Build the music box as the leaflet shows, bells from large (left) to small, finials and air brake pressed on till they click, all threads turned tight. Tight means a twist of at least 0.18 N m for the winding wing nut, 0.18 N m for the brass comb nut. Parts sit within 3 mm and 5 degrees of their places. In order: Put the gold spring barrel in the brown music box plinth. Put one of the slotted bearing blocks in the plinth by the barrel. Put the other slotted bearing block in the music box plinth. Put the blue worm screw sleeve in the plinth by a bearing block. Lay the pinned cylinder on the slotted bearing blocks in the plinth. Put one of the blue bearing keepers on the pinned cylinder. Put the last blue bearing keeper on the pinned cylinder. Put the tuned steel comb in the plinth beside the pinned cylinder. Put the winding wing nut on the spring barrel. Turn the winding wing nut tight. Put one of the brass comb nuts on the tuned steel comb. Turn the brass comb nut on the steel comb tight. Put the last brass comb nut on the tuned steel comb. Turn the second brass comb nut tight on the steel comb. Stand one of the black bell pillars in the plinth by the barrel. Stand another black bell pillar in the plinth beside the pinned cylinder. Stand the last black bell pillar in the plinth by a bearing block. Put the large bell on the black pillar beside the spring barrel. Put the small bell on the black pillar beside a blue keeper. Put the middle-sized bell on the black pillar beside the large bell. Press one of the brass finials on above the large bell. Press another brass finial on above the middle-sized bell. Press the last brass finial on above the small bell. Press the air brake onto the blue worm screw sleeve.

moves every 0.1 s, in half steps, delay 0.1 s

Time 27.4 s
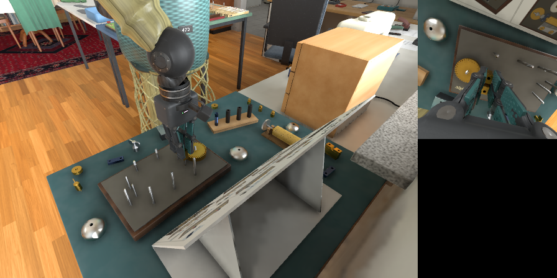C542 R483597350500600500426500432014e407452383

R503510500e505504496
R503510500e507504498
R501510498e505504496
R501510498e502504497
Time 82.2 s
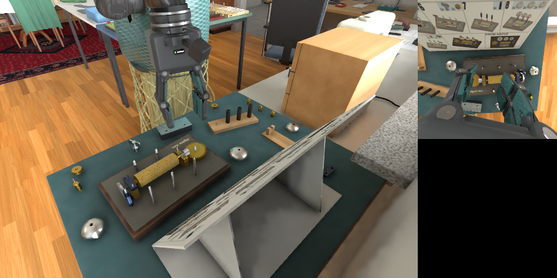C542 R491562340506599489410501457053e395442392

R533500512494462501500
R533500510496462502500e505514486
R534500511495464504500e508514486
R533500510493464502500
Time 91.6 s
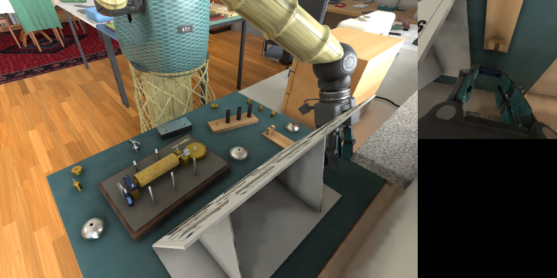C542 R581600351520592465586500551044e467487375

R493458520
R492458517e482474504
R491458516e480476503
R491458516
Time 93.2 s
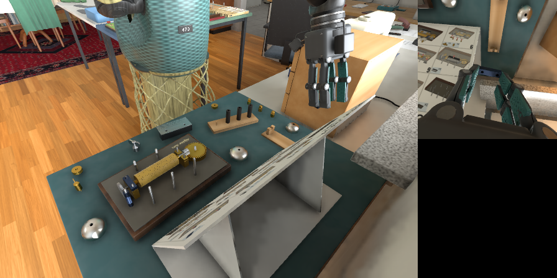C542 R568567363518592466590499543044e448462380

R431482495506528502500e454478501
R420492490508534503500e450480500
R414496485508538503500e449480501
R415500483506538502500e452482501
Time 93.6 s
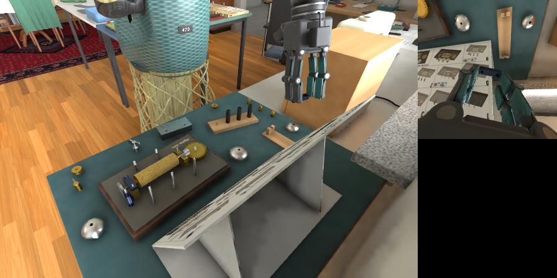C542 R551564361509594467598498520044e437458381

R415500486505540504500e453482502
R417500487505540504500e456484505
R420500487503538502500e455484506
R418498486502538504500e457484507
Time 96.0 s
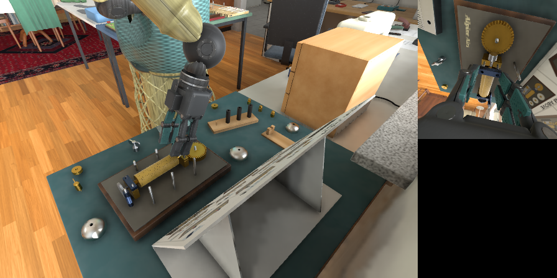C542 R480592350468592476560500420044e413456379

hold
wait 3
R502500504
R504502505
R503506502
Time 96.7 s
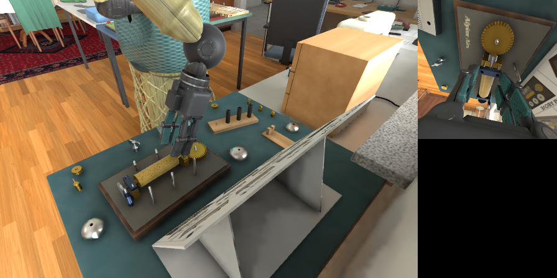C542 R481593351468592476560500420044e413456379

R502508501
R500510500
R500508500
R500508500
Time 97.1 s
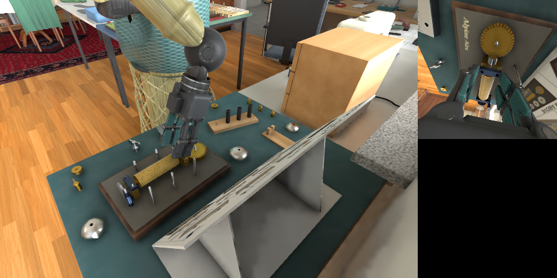C542 R481595351468592476560500420044e414457378

R500508500
R500510500
R502510501
R502508501
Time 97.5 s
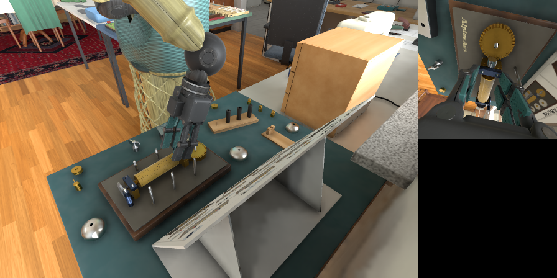C542 R481597351468592476560500420044e416458378

R500508500e499508494
Re498510493
R500500500
hold
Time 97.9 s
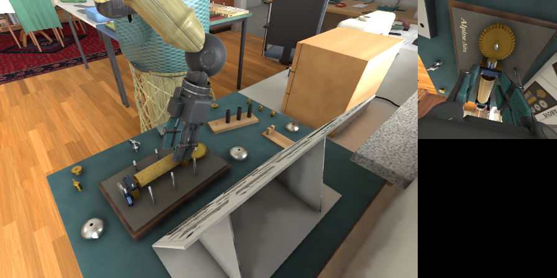C542 R481597351468592476560500420044e415459377

hold
hold
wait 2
R500500500500500500510
R499500502500500500509
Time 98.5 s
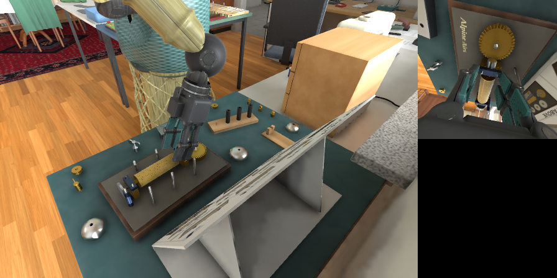C542 R481597351468592476560500420050e415459377

hold
hold
hold
R504484505500498500500
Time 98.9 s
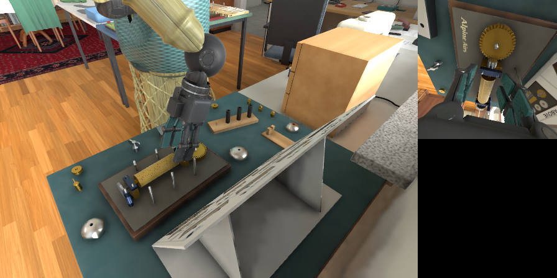C542 R481597351468592476560500420053e415459377

R506466509503494500540
R506460522507486500540
R503468532512476501540
R499480537514468501540
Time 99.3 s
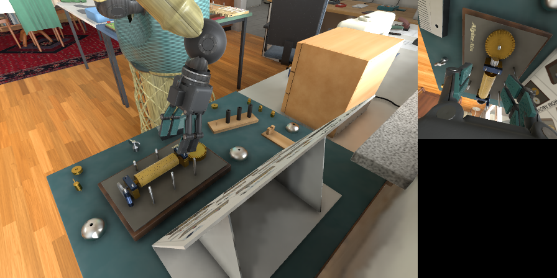C542 R482590355471593477568504427094e411455380

R496486535516466499518
R493492535516468499500e455508496
R493496532516468499500
R493498532516468499500
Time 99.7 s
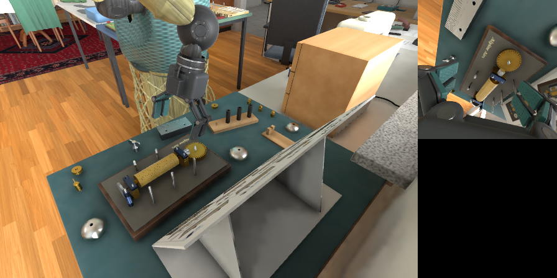C542 R480588364477596482586511451112e402456380

R495498534514468498500
R492498534514466498500
R490500533514466498500e456518495
R490500533512468497500
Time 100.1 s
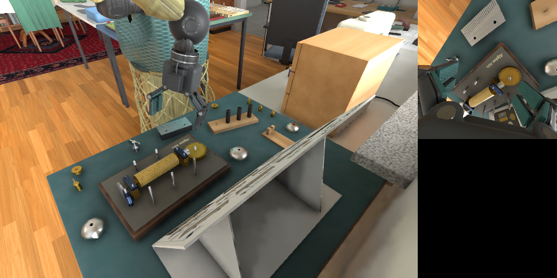C542 R479588370482597486595514473112e394458380

R492500531512468497500
R493500532512466497500
R493500532511466496500
R490502533511466496500e461522495
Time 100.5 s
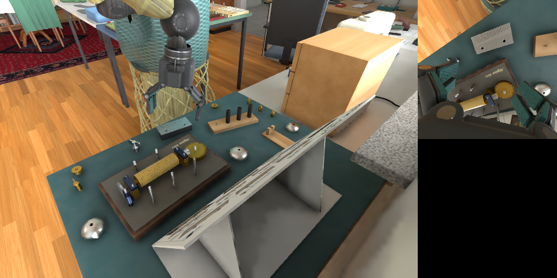C542 R477588378489599491599511503112e386461379

R490504533511466496500
R493508532509466494500
R493510532509468494500
R492518534509468494500
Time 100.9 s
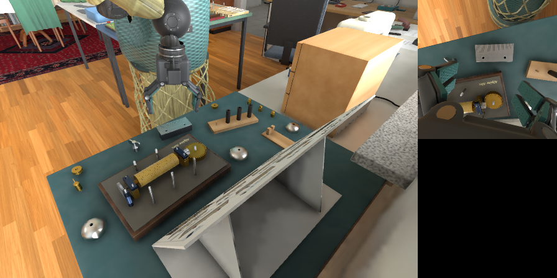C542 R475589384494600495596507527112e379465379

R492528531509466492500
R493548530508468493500e486544479
R495566524506474495500e500548473
R496566515502484497500e514538475
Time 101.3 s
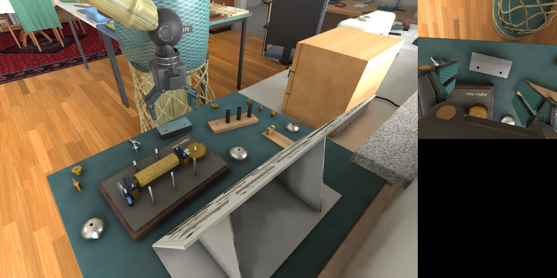C542 R473602391499600500586500550112e376474374

R500552507
R500532503
R500518500
R500510500
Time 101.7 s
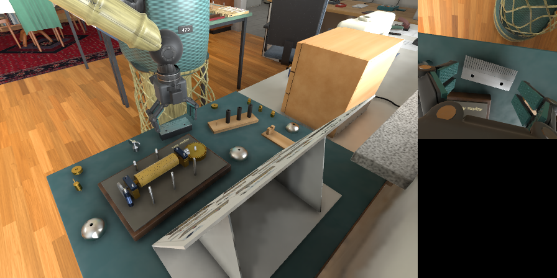C542 R473608392500600500586500551112e380477371

R500506500
hold
hold
hold
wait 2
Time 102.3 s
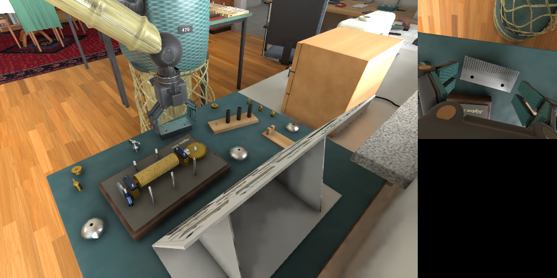C542 R473609391500600500586500551112e380478371

R502502501
R502508501
R500512500
R501510498
R503510500
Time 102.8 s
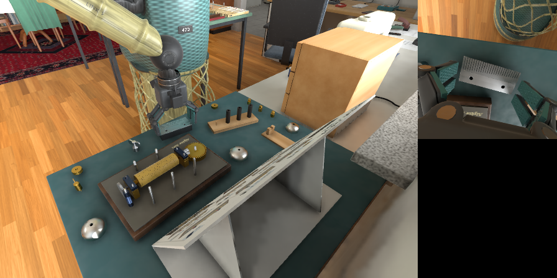C542 R473611391500600500586500551112e381479370

R502510501503500500500
R502510501
R500512500500500500500
R500512500e502510494
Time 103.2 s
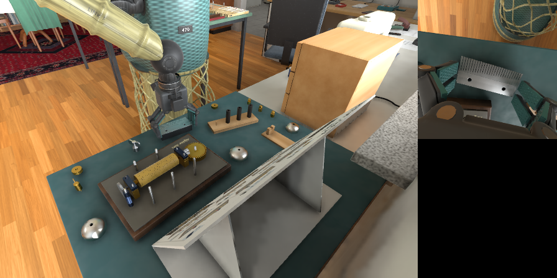C542 R473613391500600501586500551112e382480369

R500510500e504512495
R500508500e505510496
R500508500
R502506501
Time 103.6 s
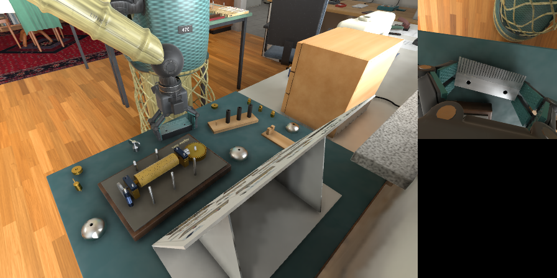C542 R473615391500600501586500551112e383482368

hold
R500500500
R500500500500500500486
hold
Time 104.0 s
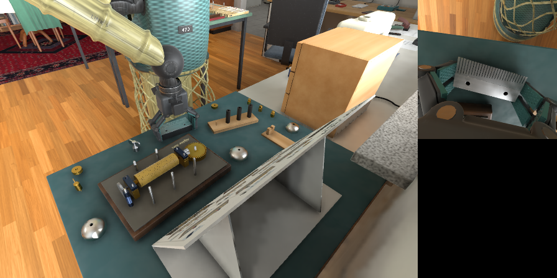C542 R473616391500600501586500551108e383482368

hold
hold
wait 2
R500476500
R500450500500502500500
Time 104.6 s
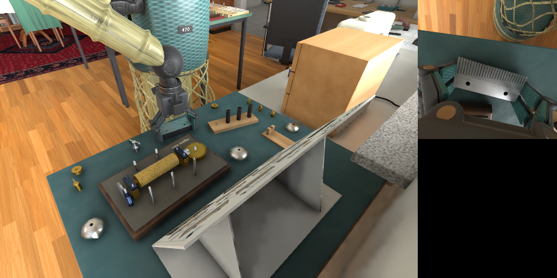C542 R473614391500600501586500551108e382481369

R500428497500510500500e465464526
R497418490500522500500e456466532
R496434485500530500500e462472527
R495456484500536500500e474482521
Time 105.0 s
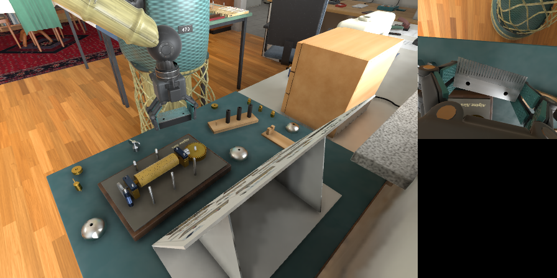C542 R473599389501600500593499537108e374474375

R494474481499538502500e485488514
R494482481499538502500
R496488482500536500500
R496492482500536500500
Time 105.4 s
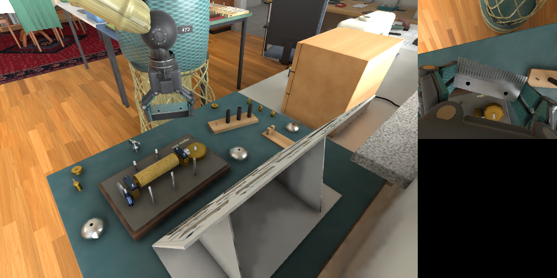C542 R472595385500600500600500509108e371472378

R493494482500536500500
R495494484500536500500e494498505
R495496484499538502500e493500502
R494498481499538502500
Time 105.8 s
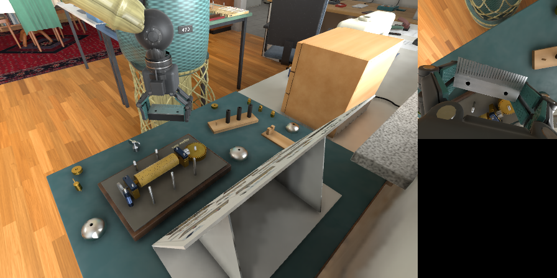C542 R470594381500600500598500480108e369471379

R494496481498536499500
R495496484498536499500
R495496484500538500500
R496496482500538500500e495498504
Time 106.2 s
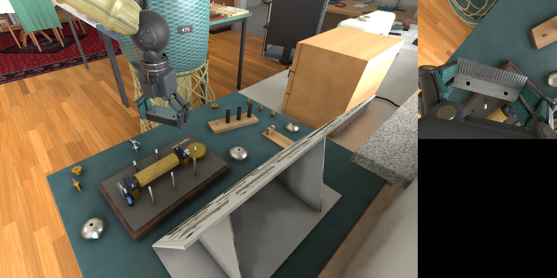C542 R469594377501600500590499456108e368469380

R494496481500536500500e493500502
R493496482500536500500e496496505
R495496484500538500500e499494504
R495496484499538502500e499494504
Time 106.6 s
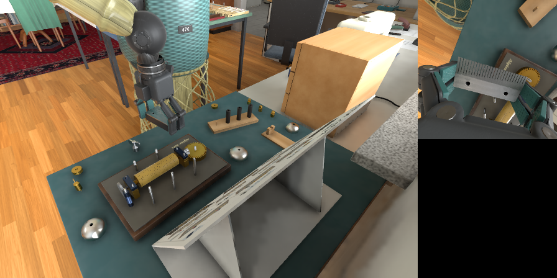C542 R467594373501600500574499432108e367469381

R494496481499536502500
R494496481498536499500
R496496482498538499500
R495496484500538500500
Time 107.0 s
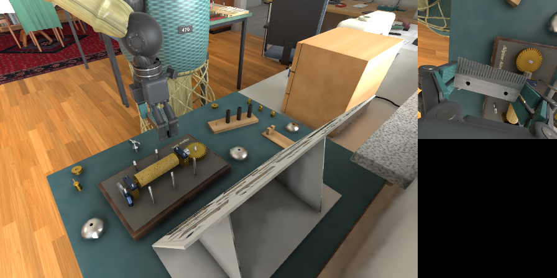C542 R466593368501600499548499412108e367467382

R495496484500536500500e498496503
R494496481500536500500e496498502
R493496482500538500500e499494504
R495496484500538500500e502492504
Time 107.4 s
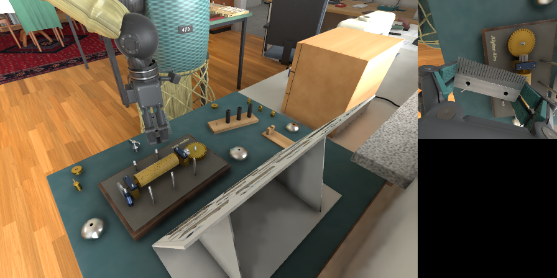C542 R465593364501600500524499403108e367466382

R495496484499536502500e505492504
R496496482497536500500
R494496481498536499500
R494496481500538500500
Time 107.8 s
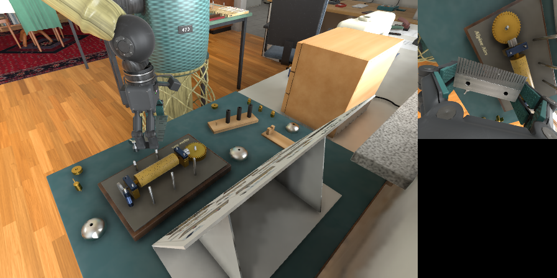C542 R463593360501600499492499400108e368464383

R495496484500538500500e503494502
R495496484500536500500
R493496482500536500500
R493498482498538499500
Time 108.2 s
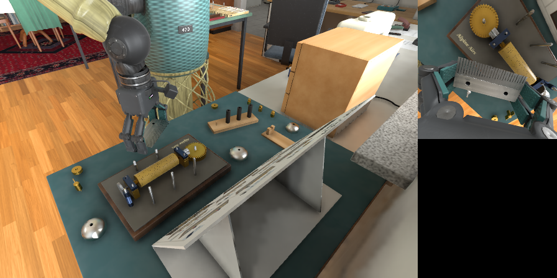C542 R462593356501600499467499406108e369463384

R495498484498538499500
R496498482500536500500e506494502
R496500482500536500500e508498499
R495506484500536500500e511496498
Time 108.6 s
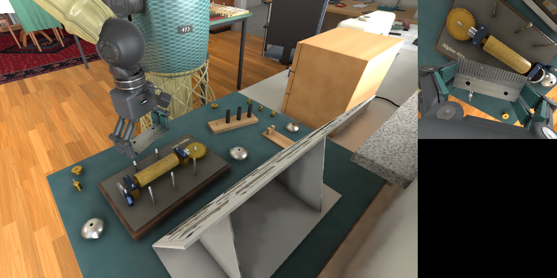C542 R461593352501600499441499419108e371461384

R497510488500528500500e512498497
R499514492500518500500e512502494
R499518494498510499500e510504493
R498516499e506506495
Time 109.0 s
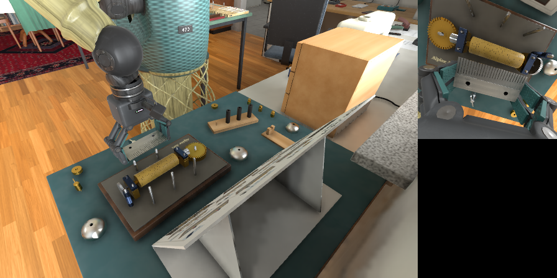C542 R460596349501600499427500432108e373461383

R499510502
R502504501
hold
hold
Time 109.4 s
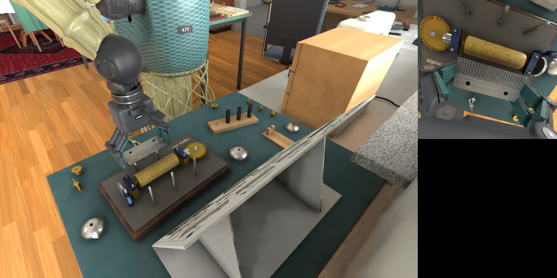C542 R460599349501600498427500432108e374462382

hold
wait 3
R502496504
hold
hold
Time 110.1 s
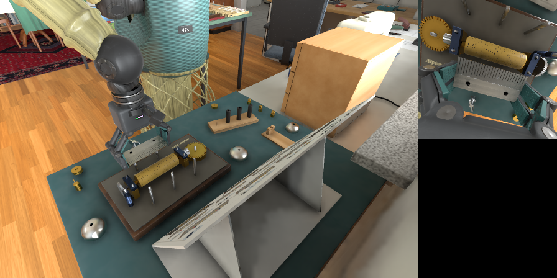C542 R460599350501600498427500432108e374462382

hold
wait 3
R500498500
R500500500502500501500
R502502501
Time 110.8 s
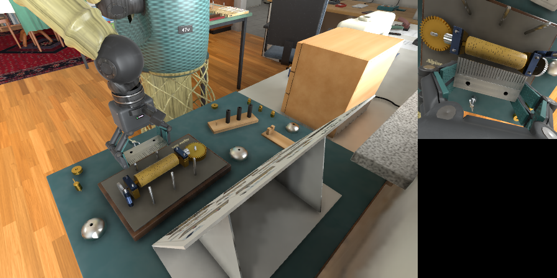C542 R460599350501600499427500432108e374462382

R502506501
R502508501
R500508500
R500508500
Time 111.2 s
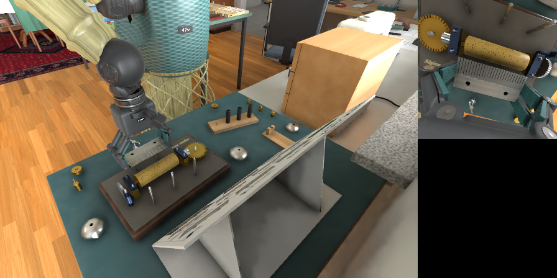C542 R460601349501600499427500432108e376463381

R500508503
R500508503
R502508501
R500508500
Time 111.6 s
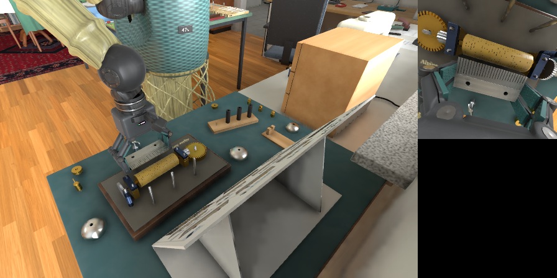C542 R460603350501600499427500432108e377463380

R500508500
R502508501e502508494
R502508501e502508494
R500508500e504506495
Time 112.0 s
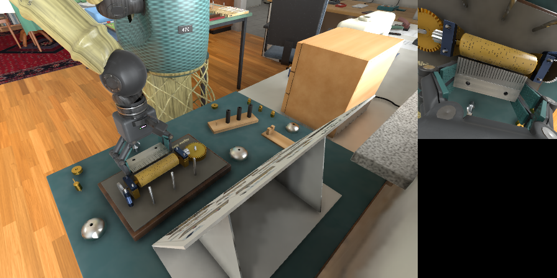C542 R460606350501600499427500432108e378465379

R500508500e502504497
R502508501e505504496
R502508501e505504496
R502508501e505504496
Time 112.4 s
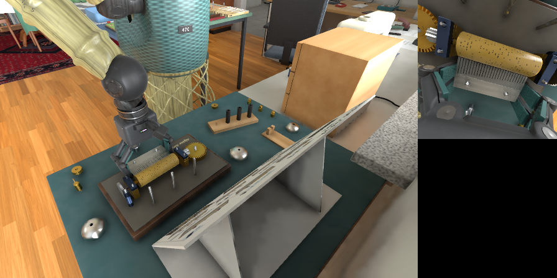C542 R460608350501600499427500432108e379466378

R500508500e505504496
R500506500e502504497
hold
hold
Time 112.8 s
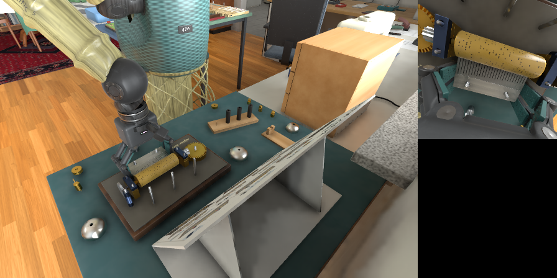C542 R460609350501600499427500432108e379466378

R500498500500500500500
hold
hold
hold
R502500501500500500510
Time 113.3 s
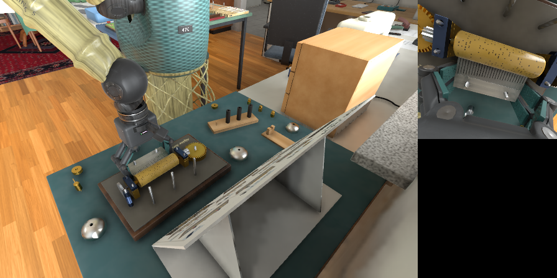C542 R460609349501600499427500432108e379466378

hold
hold
hold
R500494500
R500480500499500502500
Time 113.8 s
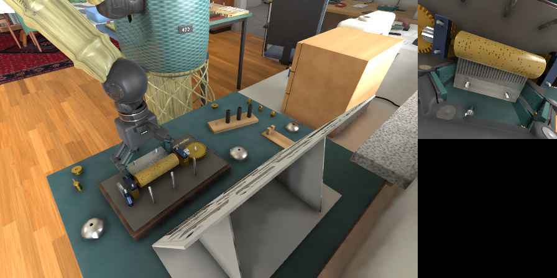C542 R460609350501600499427500432112e378466378

R500462503
R499448504500498500500e474480521
R491444516500492500460e461482525
R476446535502480501460e446482535
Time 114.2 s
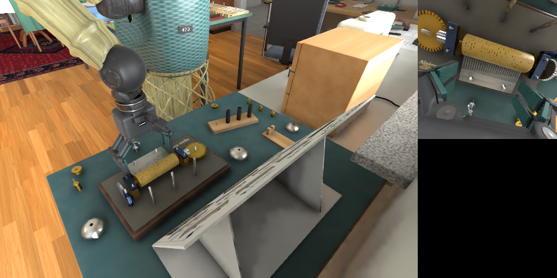C542 R460600350501600499428500431112e373462383

R465456553502470501460e437486540
R459476561502466501460e436494535
R457496563502464501460e444504525
R459514561502464501474e451510518
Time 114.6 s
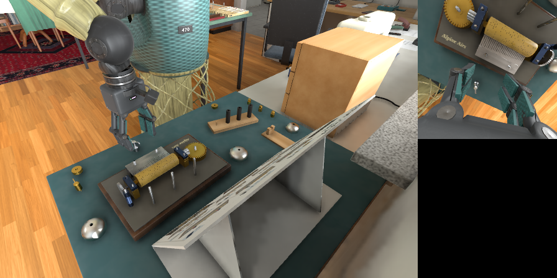C542 R452592362501600499445500417057e360460390

R465526553500470503500e466514509
R477534533500482503500
R492534514
R500526503
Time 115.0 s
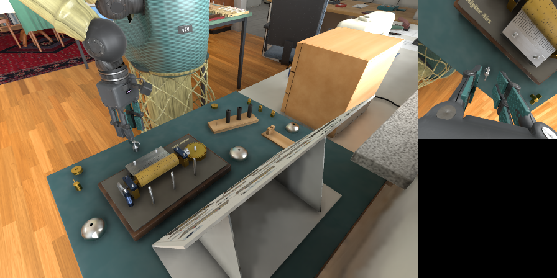C542 R445599371500600499461499408034e356463390

R500514500
R499506502
R502504501
hold
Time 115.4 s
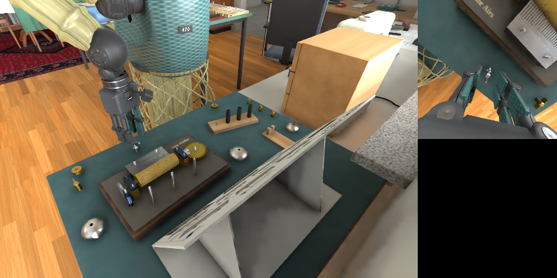C542 R445602371500600500461500408034e358464389

hold
hold
R501510498500498500500
R504524495
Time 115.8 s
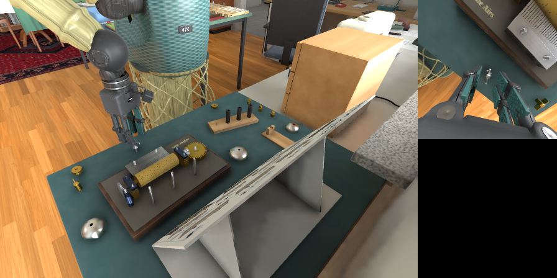C542 R445602371500600500461500408034e358464388

R502528497501498498500
R502524501e505516486
R500516503500500500500e504512491
R502510501e505506494
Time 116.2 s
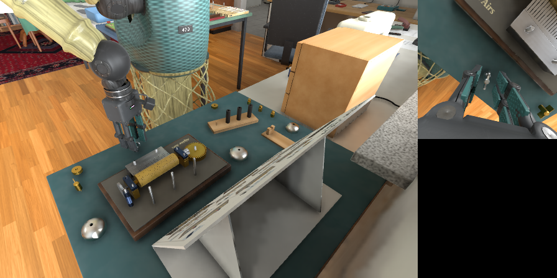C542 R446608371500600500462500407034e360467385

hold
hold
hold
R500500500500500500466
